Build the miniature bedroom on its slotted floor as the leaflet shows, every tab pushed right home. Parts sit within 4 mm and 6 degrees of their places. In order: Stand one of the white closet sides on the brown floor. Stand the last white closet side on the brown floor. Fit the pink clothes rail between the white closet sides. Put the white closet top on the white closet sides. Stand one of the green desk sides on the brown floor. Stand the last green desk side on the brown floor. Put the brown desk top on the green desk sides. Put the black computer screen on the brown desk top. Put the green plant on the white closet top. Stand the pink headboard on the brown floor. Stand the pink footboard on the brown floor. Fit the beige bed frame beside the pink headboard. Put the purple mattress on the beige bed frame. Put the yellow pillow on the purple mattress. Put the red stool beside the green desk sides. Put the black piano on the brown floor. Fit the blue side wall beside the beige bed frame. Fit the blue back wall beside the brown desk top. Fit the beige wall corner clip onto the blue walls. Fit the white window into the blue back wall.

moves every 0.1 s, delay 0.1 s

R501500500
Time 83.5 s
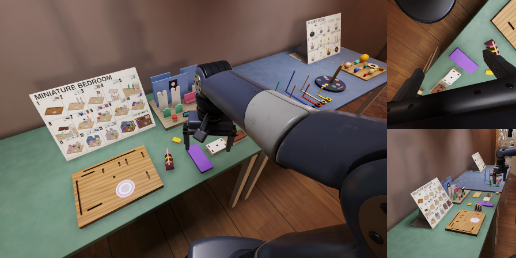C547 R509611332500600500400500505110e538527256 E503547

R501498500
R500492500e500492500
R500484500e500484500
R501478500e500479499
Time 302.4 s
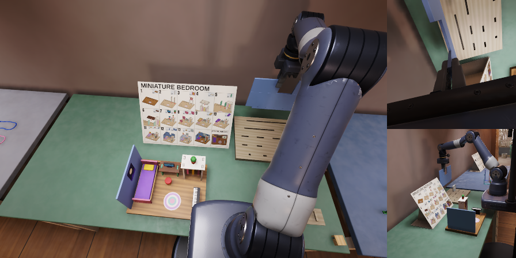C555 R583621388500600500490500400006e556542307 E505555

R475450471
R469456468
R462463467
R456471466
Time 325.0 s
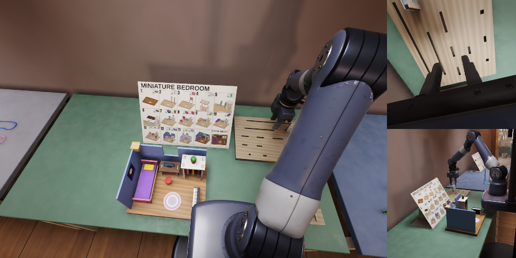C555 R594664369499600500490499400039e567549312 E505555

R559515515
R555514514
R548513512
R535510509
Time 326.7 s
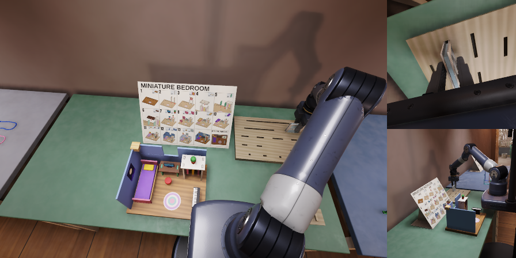C555 R624686377500600500490500400023e586574322 E505555

R500501499
hold
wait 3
R499499499
R498499499
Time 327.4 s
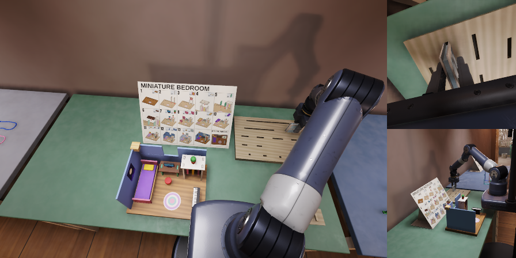C555 R624687377500600500490500401023e586574322 E505555

hold
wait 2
R500499499500500500477
hold
hold
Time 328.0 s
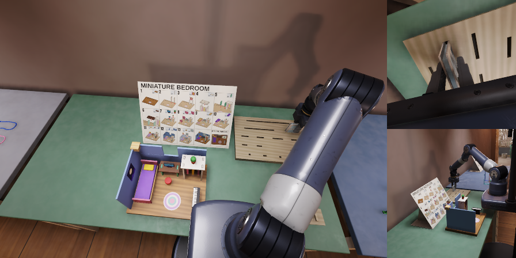C555 R624687377500600500490500401017e586574322 E505555

hold
hold
hold
R499496499
R499491499
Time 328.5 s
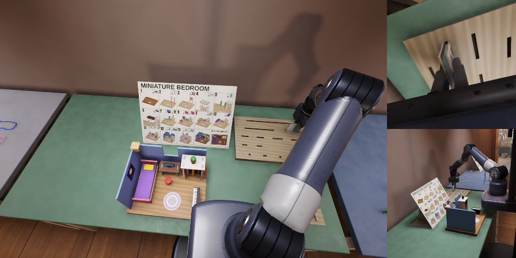C555 R624686377500600500490500401011e586574322 E505555

R499486499
R500483499
R500485499
R500492499
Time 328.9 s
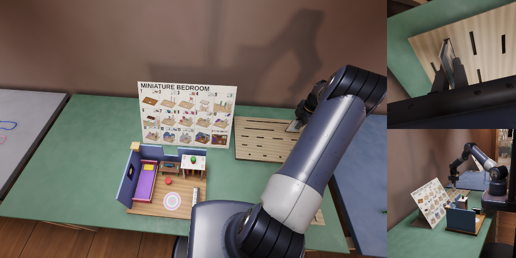C555 R624680377500600500490500401011e585570321 E505555

hold
hold
R491494496
R479489492
R465483487
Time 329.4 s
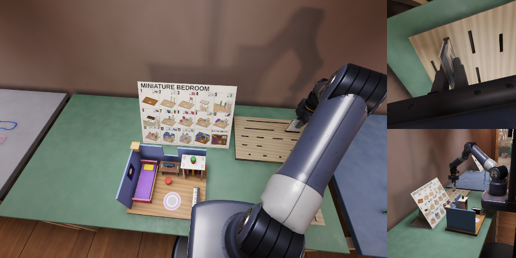C555 R620678375500600500490500401011e582566319 E505555

R453481483
R446479481
R444479481
R444478481
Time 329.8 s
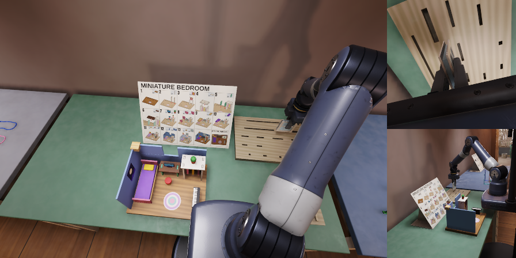C555 R601670369500600501489501401011e569551313 E505555

R443479481
R444480482
R444479483
R444479483
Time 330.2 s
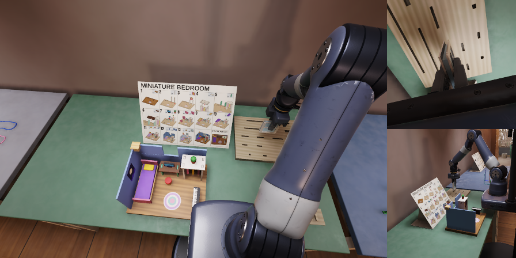C555 R576661362500600500490501401011e555540305 E505555

R443480482
R443481482
R444481483
R444481483
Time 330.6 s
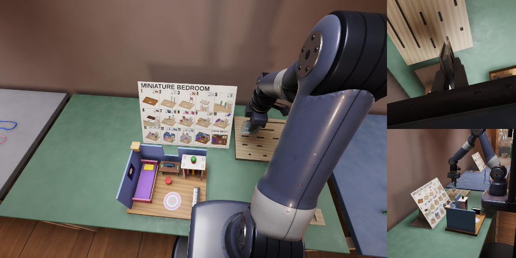C555 R551653354501600500489500401011e543532294 E505555

R444481483
R443482484
R443483484
R443483484
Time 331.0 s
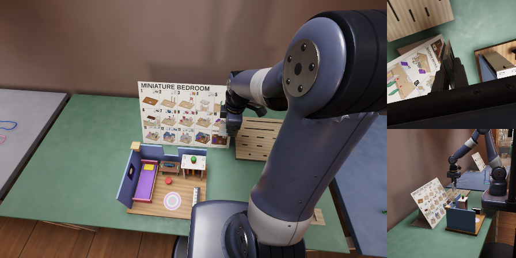C555 R526645347501600500490500401011e534528284 E505555

R443484483499500501500
R442485484
R442486484
R443490484
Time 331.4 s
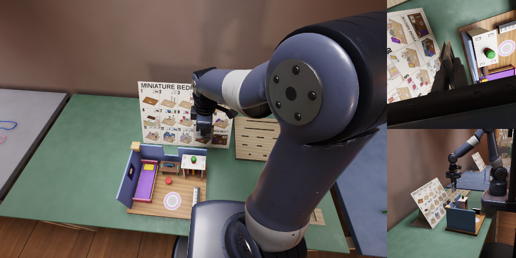C555 R501638340501600500490500401011e528527278 E505555

R445493485
R455500488
R466505491
R479510496
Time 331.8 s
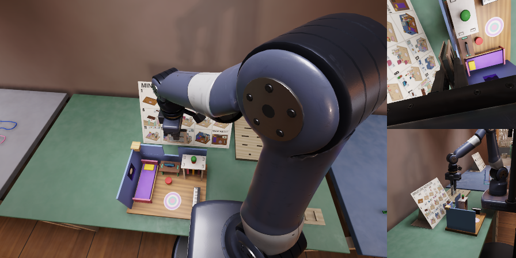C555 R480637334501600500490500401011e521529279 E505555

R491512498
R498508499
hold
R501500500
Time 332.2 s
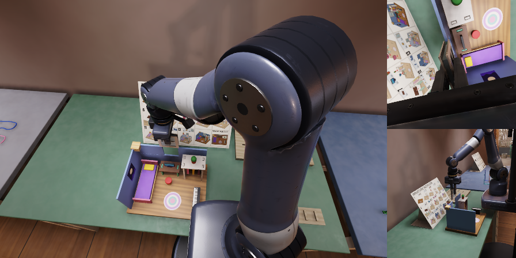C555 R475641333500600499490499401011e518530281 E505555

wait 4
R502500500
hold
hold
hold
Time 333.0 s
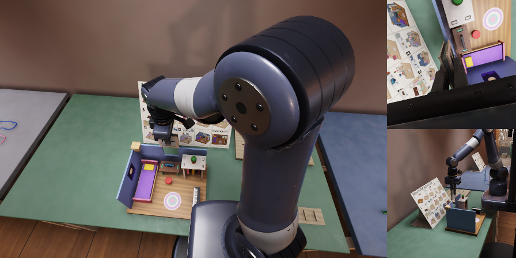C555 R476641333500600499490499401011e518530281 E505555

R501502499
R501504499
R500505500
R500503500
R501502500
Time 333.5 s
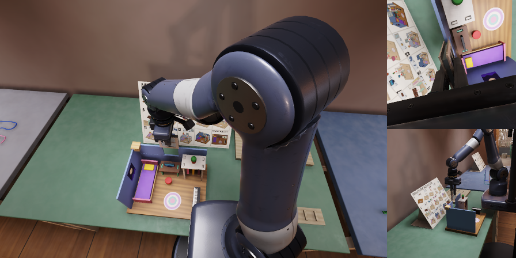C555 R475643333500600499490499401011e517531283 E505555

R502503499
R501503499
R501503499
R501503500
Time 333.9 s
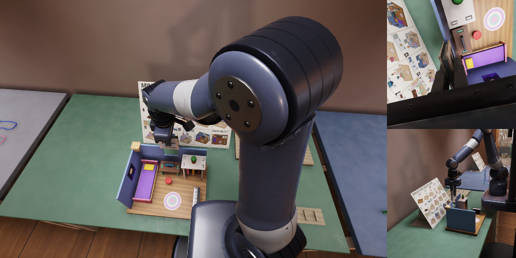C555 R475645333500600499490499401011e517531283 E505555

R501502500
R501501500
hold
hold
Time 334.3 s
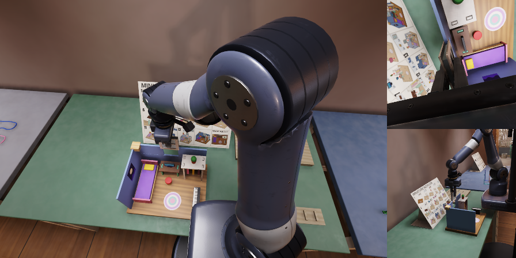C555 R476646333500600499490499401011e517531284 E505555

hold
R501507499
R501516499
R501522500
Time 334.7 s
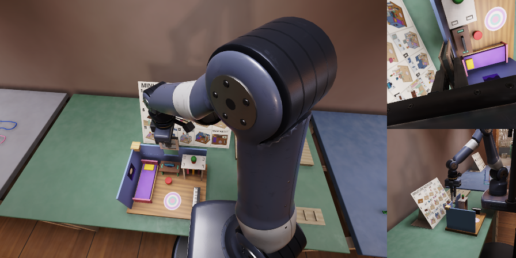C555 R476648333500600499490499401011e515532285 E505555

R501524500
R501523499
R501520499
R501515499
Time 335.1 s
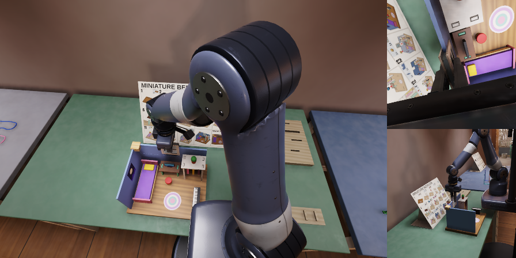C555 R476658333500600499489499401011e511536291 E505555

R501510500
R501505500
hold
hold
